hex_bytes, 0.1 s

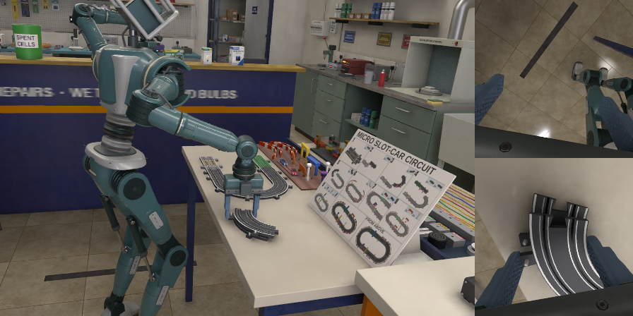R 46 561 1119, 0 100 -1, 98 0 18, 73. L -437 261 2102, 0 100 0, 65 0 -76, 110. Base. Camera 581, 2 33 95, 100 -6 0

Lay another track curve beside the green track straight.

8BC83579A80380488E704800800800800800800000800800800
